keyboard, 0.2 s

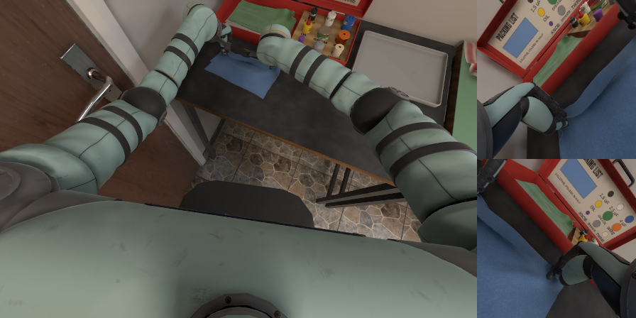R 114 527 510, 2 100 5, 41 -6 91, 0, tips 10 44 100, 16 30 100, 3 51 105. L -52 527 591, 3 100 6, -41 7 -91, 1, tips 12 -25 104, 17 -34 102, 4 -43 102. Base. Head 8 66. Camera 548, -2 95 30, 100 2 0

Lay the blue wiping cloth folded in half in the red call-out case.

R> thumb -2 -15 8 index 2 13 7 middle -1 7 3 L> x1 thumb -2 12 6 index 2 -13 8 middle -1 -7 3
